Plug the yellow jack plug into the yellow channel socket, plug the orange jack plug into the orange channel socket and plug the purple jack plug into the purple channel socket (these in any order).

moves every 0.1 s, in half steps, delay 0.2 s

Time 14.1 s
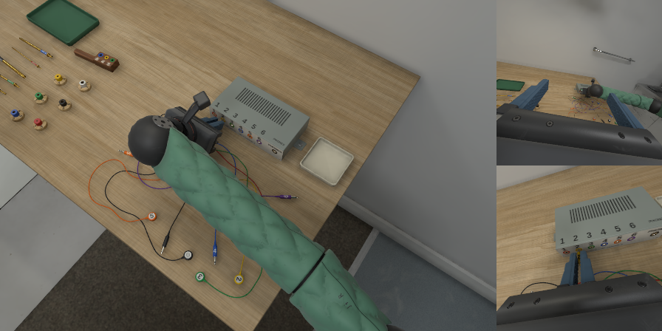C562 R484677372545565562581499442007e549648249 L374598315576508564565495424110e260684232

hold
hold
hold
R500498498
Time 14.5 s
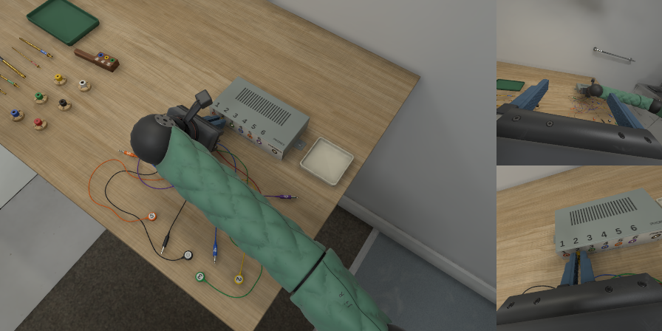C562 R485677373545564562581500442007e549648249 L375598316576508564565495424110e260684233

R497498492502500500510
R495498493
hold
hold
hold
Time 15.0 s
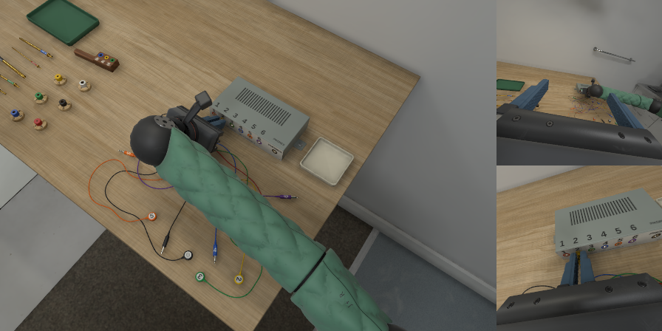C562 R485677373545563563581500442012e549648248 L375598316576508564565495424110e260684232

hold
hold
hold
hold
R501496496
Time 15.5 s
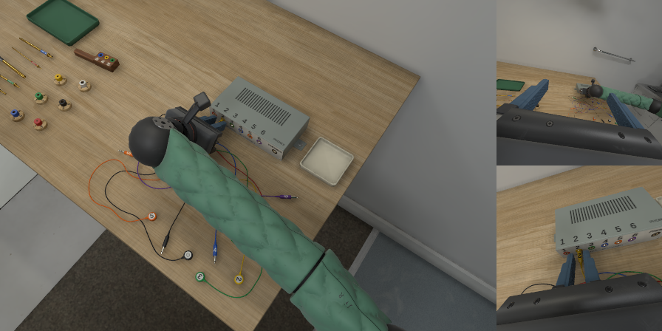C562 R484677372545564563581500442017e549648248 L374598316576508564565495424110e260683232

hold
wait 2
R498490496
R495480493
R490468487502496500500
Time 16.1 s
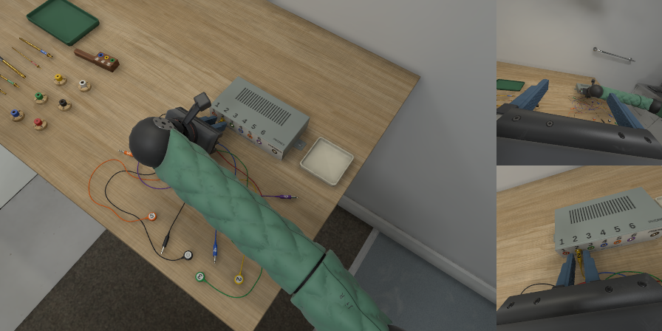C562 R484677372545564563581500442017e549648248 L375598316576508564565495424110e260683232

R486464484500488500505
R480470482500478500500
R476478483500470500500
R474486483500464500500
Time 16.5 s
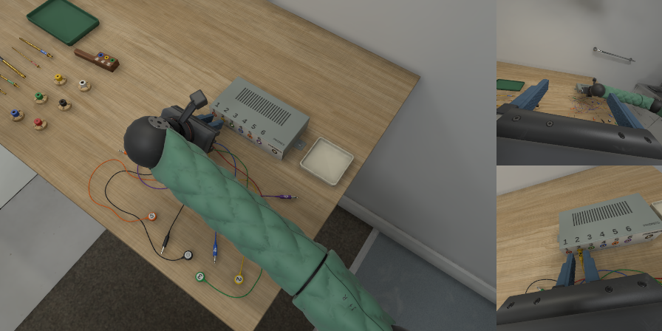C562 R482672370543563565583500445021e551646248 L375598316576508564565495424110e260684232

R472488485500460500500e526490479
R472490485500460500500
R472488485500460500500
R470490484500458500500
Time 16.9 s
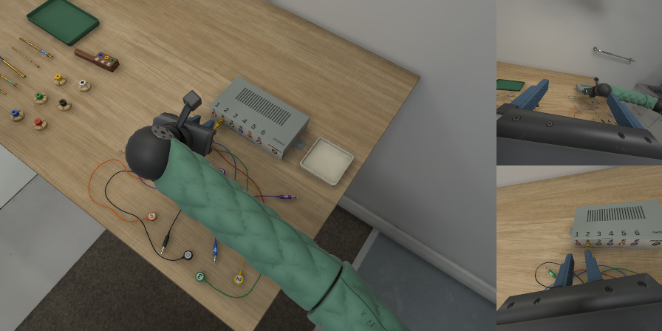C562 R477669367526563573594500467022e557644243 L375598316576508564565495424110e260683232

R470492484500458502500
R472496483500460502500
R472498483500458502500e516492484
R470498484500458500500e516488486
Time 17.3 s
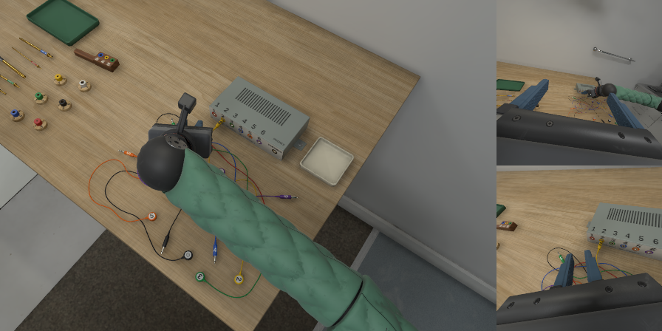C562 R471668364504563577600499495022e562642237 L375598316576508564565495424110e260683232

R472496485502460500500e511488491
R470496484500460500500
R472496483500460502500
R472498483500458502500
